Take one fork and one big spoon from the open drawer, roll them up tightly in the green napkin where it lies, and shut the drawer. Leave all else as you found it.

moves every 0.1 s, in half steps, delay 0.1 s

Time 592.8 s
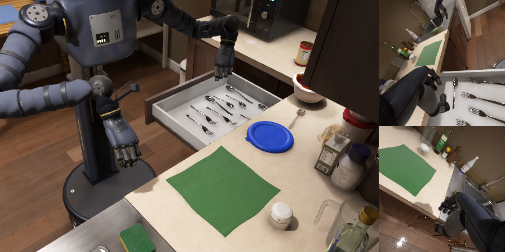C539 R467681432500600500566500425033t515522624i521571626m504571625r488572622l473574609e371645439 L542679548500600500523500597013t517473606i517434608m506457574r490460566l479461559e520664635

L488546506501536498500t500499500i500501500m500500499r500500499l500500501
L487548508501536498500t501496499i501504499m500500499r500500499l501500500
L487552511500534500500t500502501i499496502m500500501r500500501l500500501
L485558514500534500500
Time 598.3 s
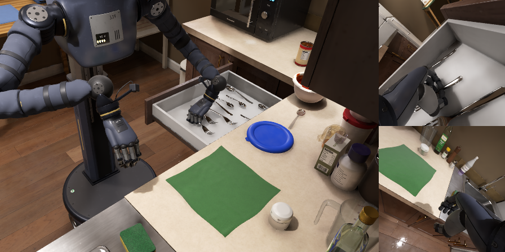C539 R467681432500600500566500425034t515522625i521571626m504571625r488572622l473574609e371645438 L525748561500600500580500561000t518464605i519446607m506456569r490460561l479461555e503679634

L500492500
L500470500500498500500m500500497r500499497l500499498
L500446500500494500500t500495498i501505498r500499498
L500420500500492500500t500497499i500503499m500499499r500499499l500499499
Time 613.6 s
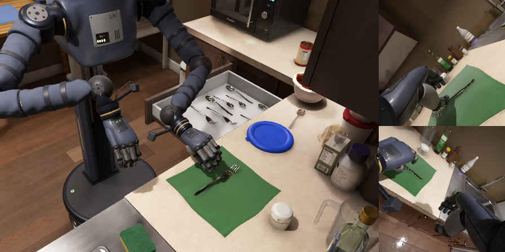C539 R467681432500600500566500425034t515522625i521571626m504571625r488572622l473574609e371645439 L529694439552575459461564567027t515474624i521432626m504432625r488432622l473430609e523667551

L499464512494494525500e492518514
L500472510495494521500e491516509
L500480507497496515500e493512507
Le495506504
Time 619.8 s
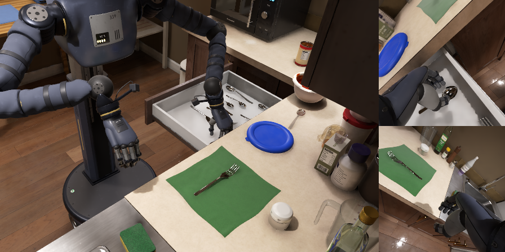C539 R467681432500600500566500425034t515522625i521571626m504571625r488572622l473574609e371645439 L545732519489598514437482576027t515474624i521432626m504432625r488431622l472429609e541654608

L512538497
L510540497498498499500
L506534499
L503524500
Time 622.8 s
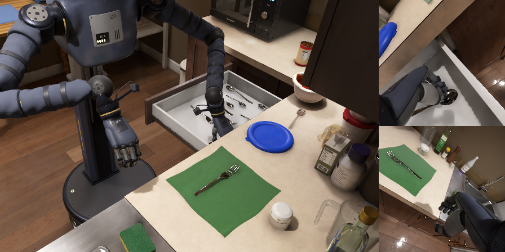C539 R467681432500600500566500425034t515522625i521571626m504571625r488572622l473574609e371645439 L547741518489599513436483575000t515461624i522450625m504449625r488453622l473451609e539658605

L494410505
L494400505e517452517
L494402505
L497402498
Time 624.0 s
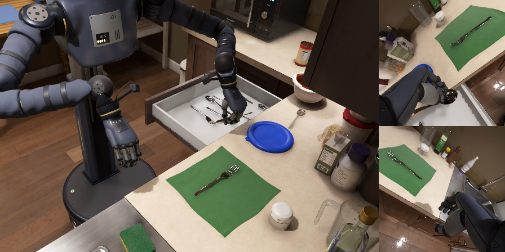C539 R467681432500600500566500425034t515522625i521571626m504571625r488572622l473574609e371645438 L550694496488598513436482575000t515461624i522450625m504449626r488453622l473451609e547646589

L468496408
L451500413
L442502419
L437502423
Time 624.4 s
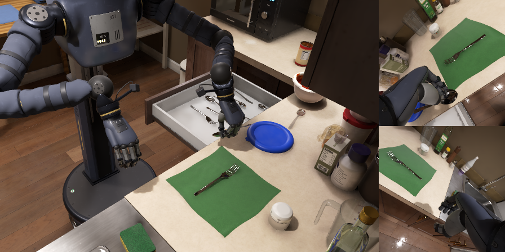C539 R467681432500600500566500425034t515522625i521571626m504571625r488572622l473574609e371645438 L543693475488598513436482575000t515461624i522450625m504449626r488453622l473451609e543648568

L432502427e466500421
L431504428501502498500e462496423
L431504428e455498426
L433504429e451496428
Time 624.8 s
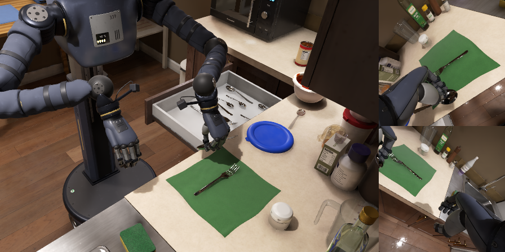C539 R467681432500600500566500425034t515522625i521571626m504571625r488572622l473574609e371645438 L529694458489598514437482575000t515461624i522450625m504449626r488453622l473451609e535648550

L436504434
L451502448
L467500464
L483500483
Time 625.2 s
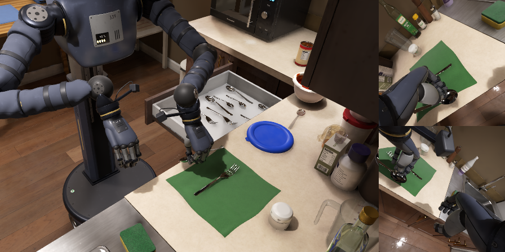C539 R467681432500600500566500425034t515522625i521571626m504571625r488572622l473574609e371645439 L515695444489598514437482575000t515461624i522450625m504449626r488453622l473451609e524647535

hold
hold
hold
B501500500
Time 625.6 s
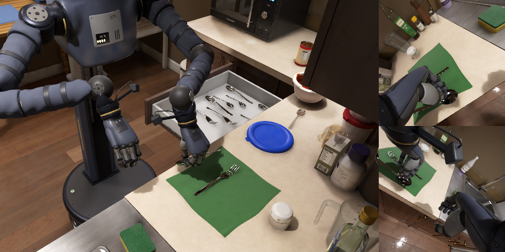C539 R467681432500600500566500425034t515522625i521571626m504571625r488572622l473574609e371645438 L513695442489598514437482575000t515461624i522450625m504449626r488453622l473451609e522647533

Lt503487495m500505497 B509500500
L500500500 B524500500
B537500500
B545500500
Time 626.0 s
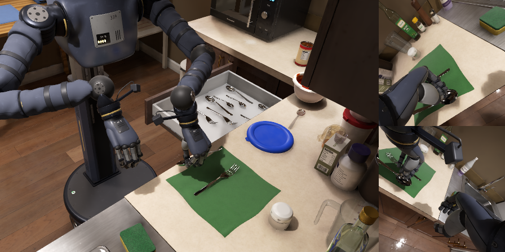C539 R469680430501600499566499425034t515522625i521571626m504571625r488572622l473574609e374645435 L515694439490599513437483576000t515461624i522450625m504449625r488453622l473451609e526647529

B544500500
B536500500
B522500500
hold
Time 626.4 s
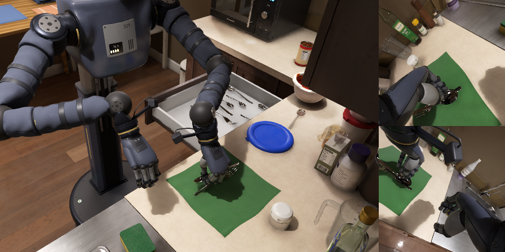C539 R484682413500600500566501425034t515522625i521571626m504571625r488572622l473574609e387645421 L529696423489598514437482575000t515461624i522450625m504449625r488453622l473451609e537647516

hold
hold
hold
hold
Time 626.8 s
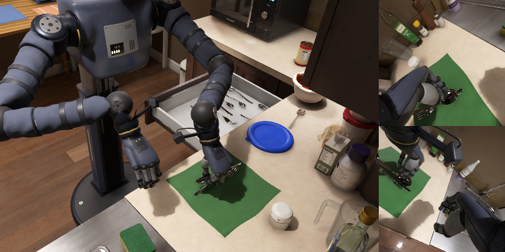C539 R483681414500600500566499425034t515522625i521571626m504571625r488572622l473574609e387645419 L529694424489599514437483576000t515461624i522450625m504449625r488453622l473451609e539647514

hold
hold
hold
hold
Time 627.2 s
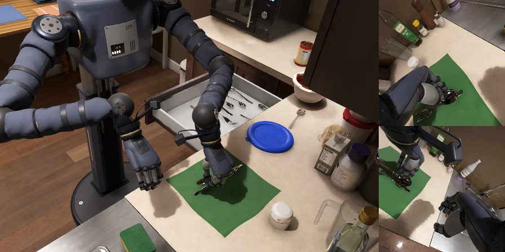C539 R484682413500600500566500425034t515522625i521571626m504571625r488572622l473574609e388645419 L530695423489598514437482575000t515461624i522450625m504449625r488453622l473451609e539647514

hold
L502518497507494493500
L500532497513490485500
L494534498509492487500
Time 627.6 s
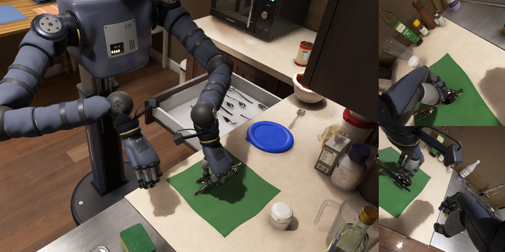C539 R484681413500600500566500425034t515522625i521571626m504571625r488572622l473574609e388645419 L530697423492598517434482573000t515461624i522450625m504449625r488453622l473451609e535647511

L496532502506494492500
L500520503
hold
hold
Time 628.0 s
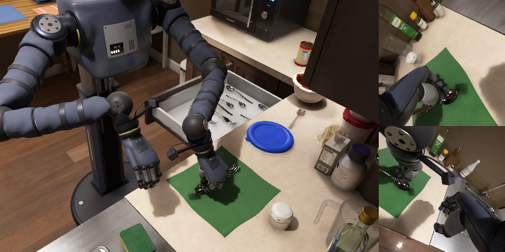C539 R483681413500600500566500425034t515522625i521571626m504571625r488572622l473574609e388645419 L529703423497598521430483570000t516461624i522450625m504449625r488453622l473451609e533648510

hold
Rt500501500i500499500r500497500l500497500 Lt501490497i499506498m500503499
Rt500507498i500496499m500498499 Lt500497499i500502499m500501499
Rt500502500i500498500m500498500l500498500 Lt500501500i500499500m500499500r500499500l500499500
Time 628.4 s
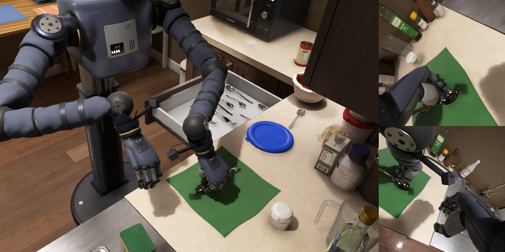C539 R484681413500600500566500425034t515522625i521571626m504571625r488572622l473573609e388645419 L529703423497598521430483570000t515462624i522450625m504449625r488453622l473451609e533648510

Rt500507498i500496499m500498499 L500500500t500502500i500497500m500498500r500497500l500497500
Rt501513497i500493498m500496499 Lt500503500i500496500m500496500r500496500l500496500
Rt500502500i500499500m500499500 Lt500504500i500496500m500495500r500495500l500495500
Rt500494502i500503501 Lt500511500i500486500m500487500r500485500l499485500
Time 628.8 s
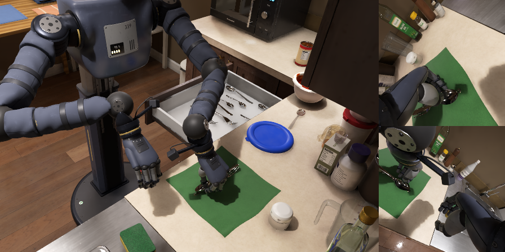C539 R484681413500600500566500425021t515531623i521566624m504568624r488569622l473571609e388645419 L529703423497598521430483570002t515464624i522447625m504447625r488450622l473449609e533648510

Lt500510500i500485500m500487500r500482500l500483500
Lt500507500i499488500m500489500l500489500
Lr500493500l500492500
hold
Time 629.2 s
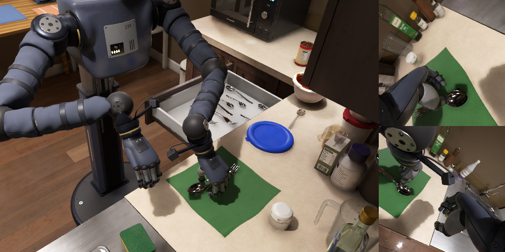C539 R484681413500600500566500425027t515526624i521568625m504568625r488569622l473571609e388645419 L529703423497598521430483570027t515475625i522433625m504433625r488433622l473432609e533648510

hold
R502500501 L500496500
R509506509 L500478503
R517512517 L504462508498500499500
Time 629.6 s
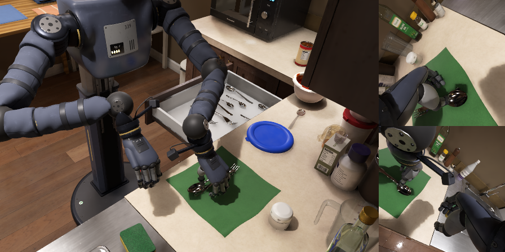C539 R484681413500600500566500425028t515525624i521568625m504568625r488569622l473571609e388645419 L529703423497598521430483570029t515475625i521431625m504431625r488431622l472428610e533648510

R525518528 L513466534496500499500
R531524532 L521480560493502500500
R535526537 L528492574491502499500e564512576
R536524538 L530498578491502499500
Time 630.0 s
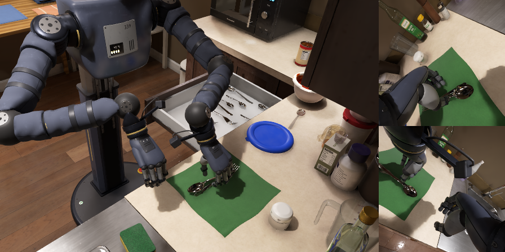C539 R489686418500600500566500425028t515525624i521568625m504568625r488569622l473571609e394649420 L532696430498598517431486571029t515475625i521431625m504431625r488431622l472428610e541648517

R536526536 L527504579492502501500
R534528535500498500500 L526504578492502501500
R533528536 L526504578491502499500
R533528536 L528504577491504499500
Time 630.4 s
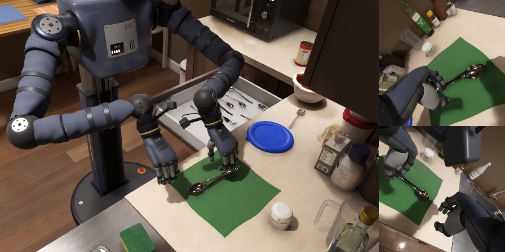C539 R497691426500600500566500425028t515525624i521568625m504568625r488569622l473571609e403654422 L538696447499600510432492573029t515475625i521431625m504431625r488431622l472428610e552651536

R529532531e533516512 L528504577493504500500e532496592
R526540526 L528508574493502500500e526494590
R516544516 L522526562493500500500e514502579
R505544506 L514544545494502501500
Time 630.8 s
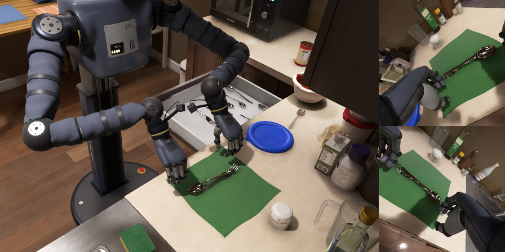C539 R504699433500600500566500425028t515525624i521568625m504568625r488569622l473571609e410658425 L544697464500600503433498575029t515475625i521431625m504431625r488431622l472428610e559652556

R500532500 L508544523
R500522500 L503536507500500500500
R500512500 L500520500
L498508499
